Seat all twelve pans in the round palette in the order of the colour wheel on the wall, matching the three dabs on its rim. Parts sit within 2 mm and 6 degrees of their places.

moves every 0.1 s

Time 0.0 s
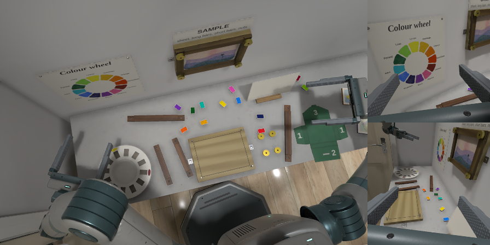C576 R608726325405531499501507600128e698774284 L426723293522521595598494479128e460641242

R500499499 L500499499
L504498500
L512496503
L525491508
L539486514
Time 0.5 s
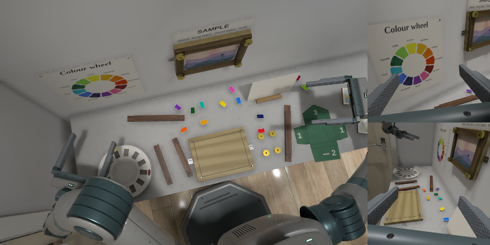C576 R608726325405531499501507600128e698774284 L430722295522521595598494479128e463640243

L551482519e551482510
L560479522e561480510
R500499498 L560479522e564482508
L556481519e562486507
L545485515e553490505
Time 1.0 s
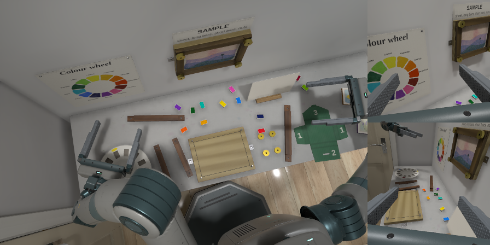C576 R609726325405531499501507600128e698774284 L453714304522521595598495479128e485633247

L534488511e540494503
L521492507
hold
L504498500
L501499499
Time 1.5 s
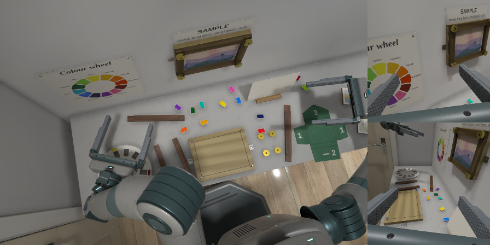C576 R608726325405531499501507600128e698774284 L460712306522521595598495479128e496631247

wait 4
L499499498
L499499497
hold
hold
L499499498
hold
hold
hold
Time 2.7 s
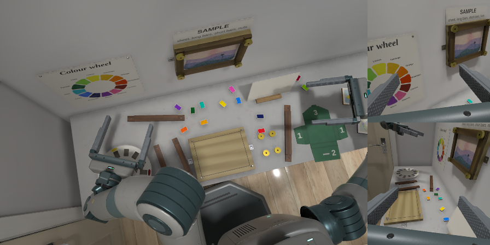C576 R609726325405531499501507600128e698774284 L460712306522521595598495479128e496631247

R499494499e500495501 L499495498e500496501
R499487499e500488501 L499488498e500489501
R500478499e500479501 L499478498e501480500
R500470498e501471502 L500470498e503474499
R500466498e501468502 L500466499e504471499
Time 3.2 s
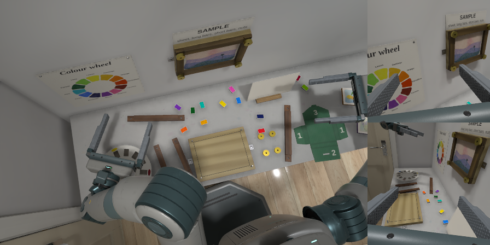C576 R609720325405531499501507600128e698769284 L460705306522521595598495479128e497626246

R499465498e501467502 L500466499e503470499
R499467499e500468502 L499467499e502470500
R499468499e500469501 L499469499e501471501
R499470499e500471500 L499470498e500472502
R499470498e500471500 L499471498e500472502
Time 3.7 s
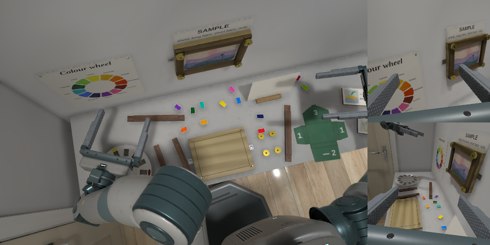C576 R608707326405531499501507600128e699756285 L460693306522521595598494479128e498614246

R500471498e499472500 L499472498e499473502
R500474498e499475499 L499474498e497474503
R500480498e497480497 L499480498e494478505
hold
hold
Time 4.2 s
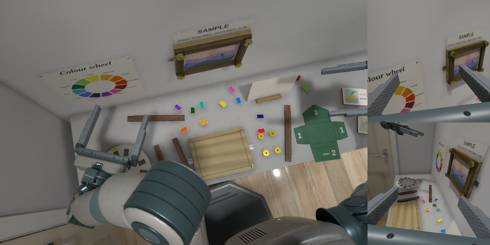C576 R609699325405531499501507600128e698747284 L460685306522521595598495479128e496604247

hold
R499498499
hold
hold
hold
B498501501
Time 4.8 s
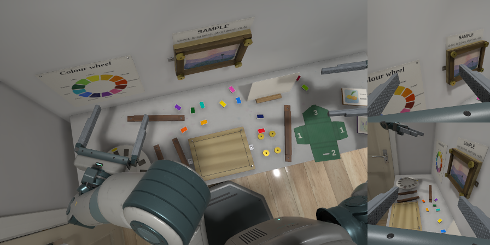C576 R609699325405531499501507600128e698747284 L460684306522521595598495479128e496603247

B491505508
B478512520
B465520531
L497497491 B455525538
B450527542
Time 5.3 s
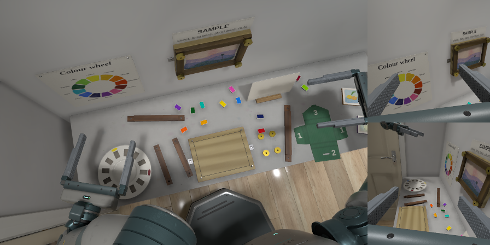C576 R596699313405531491493507599128e689747279 L449685281514521597599494487128e489603225

B451526542
B457523537
B468517529
B481510518
hold
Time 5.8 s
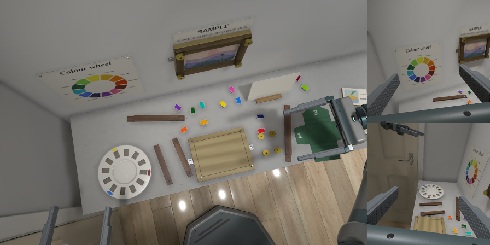C576 R579698291407531480481507598128e675747270 L437684242502520598600494499128e485604193

hold
hold
hold
hold
hold
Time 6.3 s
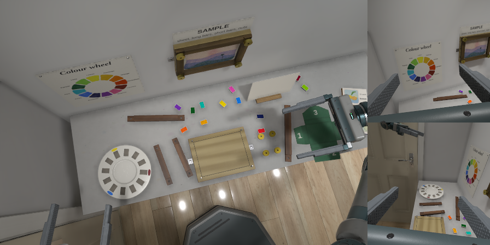C576 R579699293407531480481507598128e675747270 L437684244502521598600495499128e485603193

hold
hold
hold
hold
hold
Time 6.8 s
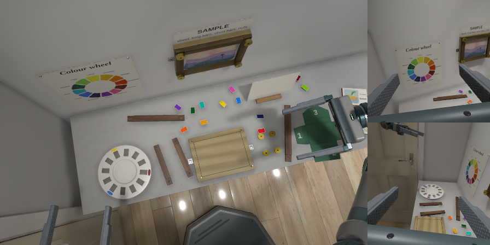C576 R579699293407531480481507598128e675747270 L437685243502521598600495499128e485603193

hold
hold
R497506504500504497460
R494514510499508493460
R489527519498513489460
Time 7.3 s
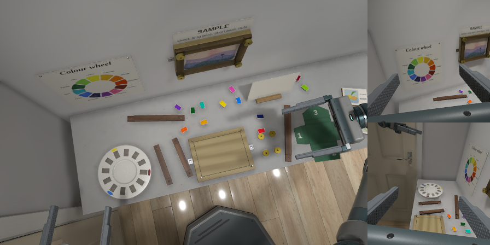C576 R578701294407533483484508598128e676746270 L437684243502521598600495499128e485603193

R485538527498516486500
R481548533497518485500
R479553538497519484460
R478556540497520484460
R479558541498520483464
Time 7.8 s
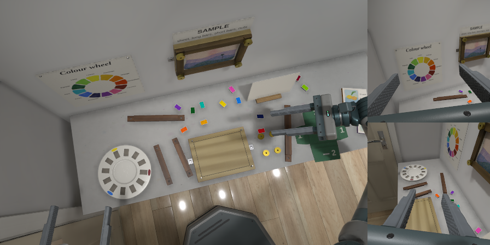C576 R571719307414551501509513599048e680742270 L437684243502521598600495499128e485603193

R479558540498520483500e494488515
R479558540498520483500e485492520
R479557540498520483500e476500523
R480557540498520483500e467506525
R480556540498520483500
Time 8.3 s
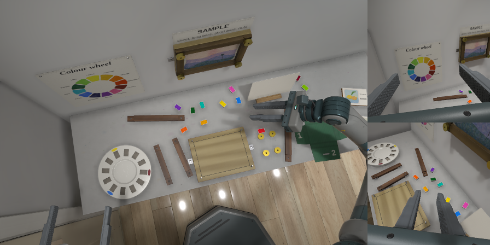C576 R563742323430569520537511592034e674739277 L437684243502521598600495499128e485603193

R481555539498520483500
R483550535498520483500
R485543530498520484500
R489533523498518486500
R493523517499514488500
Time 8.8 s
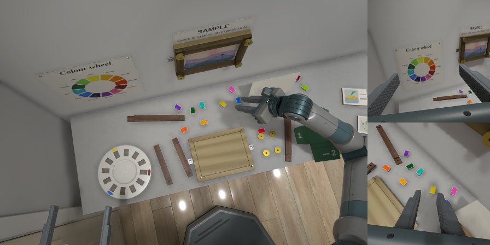C576 R557761337454583532561504579034e657745286 L437684243502521598600495499128e485603193

R496513510500509492500
R498506504
R499501500500502498500
R500500499
hold
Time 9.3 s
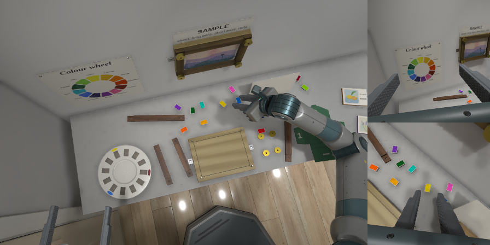C576 R556765340463586534568500574034e651746288 L437684243502521598600495499128e485603193

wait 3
R499498498
R499497497
hold
R500498498
hold
hold
R497505501
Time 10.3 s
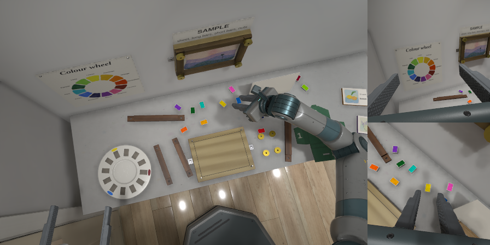C576 R556765339463586534568500574034e651746288 L437684243502521598600495499128e485603193

R494512504
R489524508
R485535513500501500500
R482544516
R480550518
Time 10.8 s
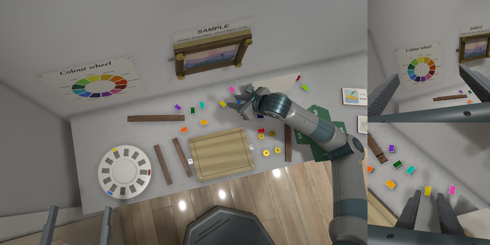C576 R551775343463586534568500573034e647750287 L437684243502521598600495499128e485603193

R481547517501501500500
R482542515501501500500
R486532511
R490523507501501500500
R495513504
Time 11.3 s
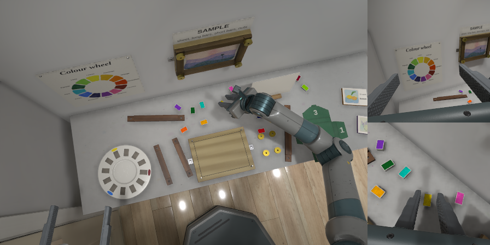C576 R545791349463586535569500573034e641756285 L437684243502521598600494499128e485603193

hold
hold
hold
hold
R500504499
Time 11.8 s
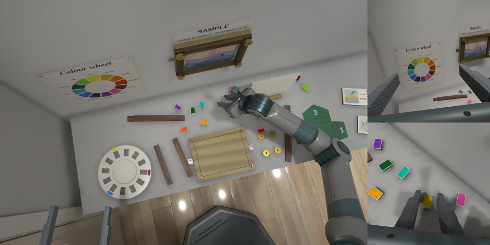C576 R544793350463586535569500572034e640757285 L437684243502521598600495499128e485603193

R500509499500501500500
R500512499
R499512499
R499509499
R499507499
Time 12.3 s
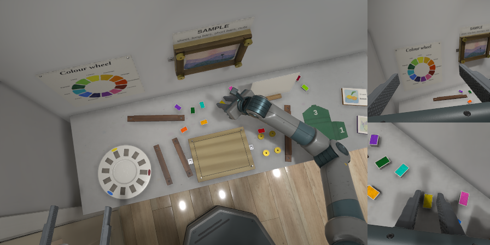C576 R544797350464586536570500572034e640759284 L437684243502521598600494499128e485603193

hold
hold
hold
R500499498500500500480
hold
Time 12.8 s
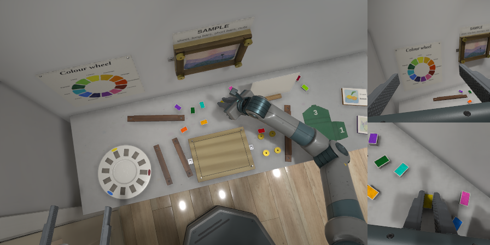C576 R544798350464586536570500572018e640759283 L437684243502521598600494499128e485603193

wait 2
R500497499500500500495
R500491499
R498482498e495498504
R488471493500501500500
R475465486500503500500
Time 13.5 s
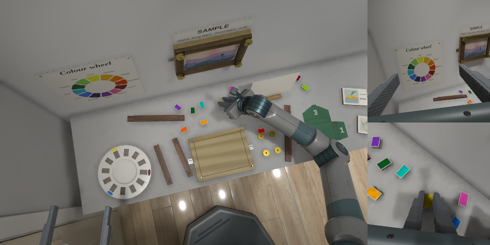C576 R544794350464586535570500572018e639759284 L437684243502521598600494499128e485603193

R459467479500504500500
R447474473500505500500
R440481469500505500500
R436486467501504500500
R435490466501504500500
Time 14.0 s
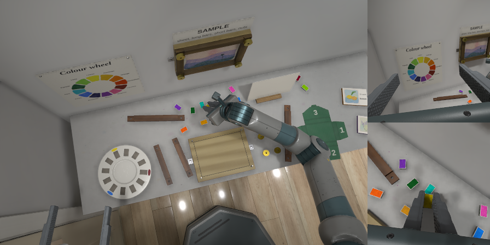C576 R524785340466586537574500567018e620760288 L437684243502521598600494499128e485603192

R435492466500504500500e437501501
R435493466500505500500e442489507
R435494466500505501500e445481510
R435496466500505501500e447473513
R435497466500504501500e446470512
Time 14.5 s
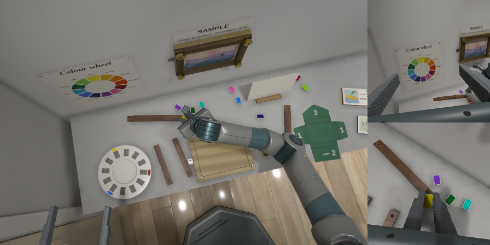C576 R498783327469586540578500562018e597756290 L437684243502521598600494499128e485603192

R435498466500504500500e443468509
R436498466500504500500e440471502
R436498466500504500500e438472496
R436498466500505500500e436474490
R436499466500504501500e435472487
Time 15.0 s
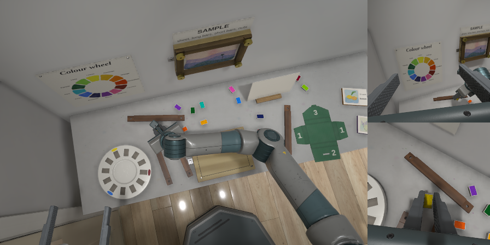C576 R472783314471586542582500557018e574745291 L437684243502521598600494499128e485603193

R436500466500504501500e435473482
R436501467500504501500e435476475
R436502466500504501500e434473471
R436504466500505501500e434473465
R438505467501505500500e435469460
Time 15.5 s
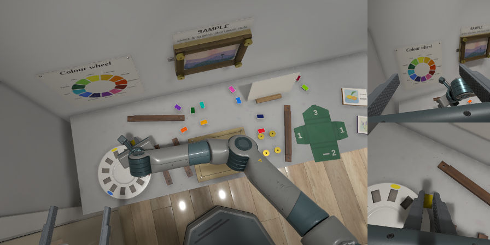C576 R446784301474586543585500552018e548734282 L437685243502521598600494499128e485603192

R446510471501504500500e442473459
R455514476500504501500e451476461
R471517484500504501500e467487469
R484516492
R494512496500502501500
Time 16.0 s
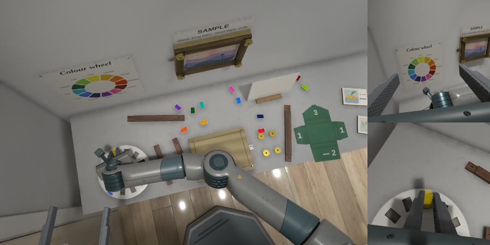C576 R429790293477586545588499547018e530726268 L436685243502521598600494499128e485603192

R499506499
hold
hold
hold
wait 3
R503499500
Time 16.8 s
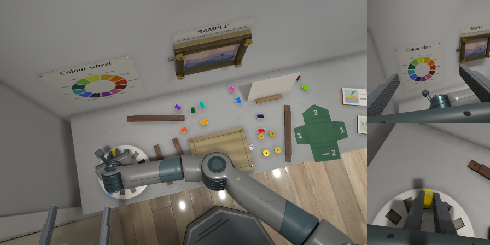C576 R429791292477586545589500546018e529727267 L437685243502521598600494499128e485603192

hold
hold
R503498500
hold
R502498500
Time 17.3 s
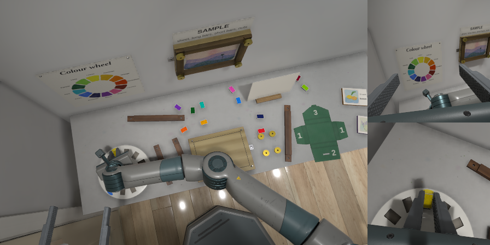C576 R429791293477586545589500546018e530727268 L437685243502521598600494499128e485603192

hold
hold
R501502499
R500504499500501500500
R500507498
R501507499
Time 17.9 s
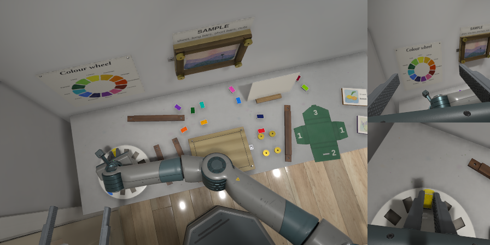C576 R429793292477586545589500545018e529727267 L437685243502521598600494499128e485603192

R501506499
R501504499
R501502499
hold
hold
R502499500500500500510
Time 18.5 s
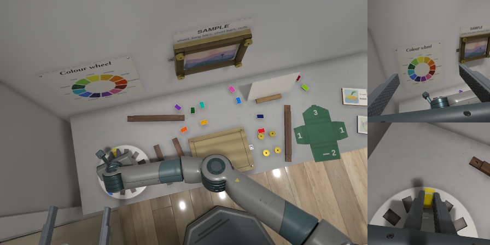C576 R429795292477586545589500545018e529728266 L437685243502521598600494499128e485603192

R502499500500500500508
hold
hold
R501497500
R502491500
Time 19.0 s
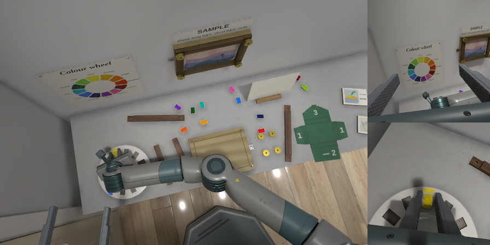C576 R429795293477586545589500545026e529728266 L437685243502521598600494499128e485603192

R505483502
R516475509500503500500
R530471517500505500508
R545475527500507500500
R555480533500508501500
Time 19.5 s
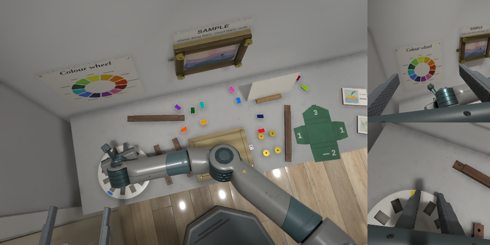C576 R438786298479586547591500541034e535726274 L437685243502521598600494499128e485603192

R562487537500508500500
R564491538500508500500
R565494538500508500500
R565496538500509500500
R565497538500509500500
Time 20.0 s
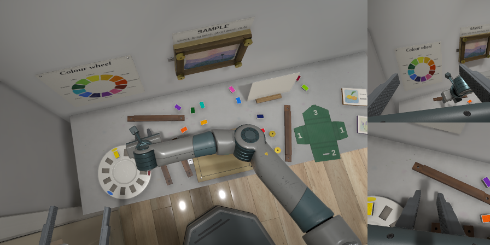C576 R462783313484586549595501530034e555727290 L437685243502521598600494499128e485603192

R565498539500509499500
R565499539500508499500
R565500538500508499500
R565502538501508500500
R565503537501508500500
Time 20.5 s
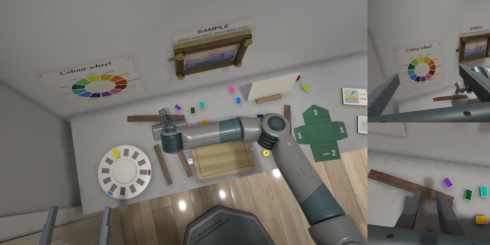C576 R488784328490586551598500520034e577728300 L437684243502521598600494499128e485603192

R564504538500509500500
R562506537500509500500
R555512532500509500500
R545518525500508499500
R530520517501507499500
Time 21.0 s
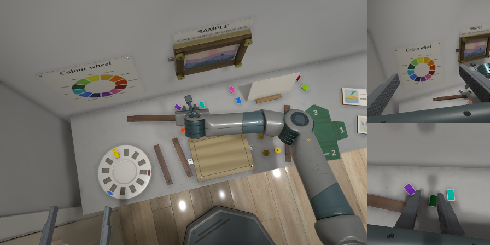C576 R509788341495586551600500508034e596730304 L437684243502521598600494499128e485603192

R517519509501506499500
R507514503
R503507500500502500500
hold
hold
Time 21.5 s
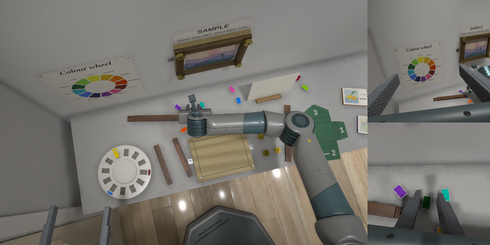C576 R512793343498585552600500504034e598732304 L437684243502521598600494499128e485603192

hold
R500499499
hold
hold
R499499499
R498499498
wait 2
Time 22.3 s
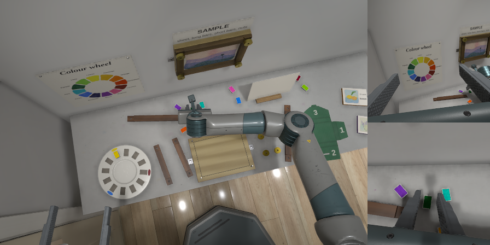C576 R512793343498585552600500504034e598732303 L437684243502521598600494499128e485603192

hold
hold
R501505499
R501510499
R501514499
R500513499
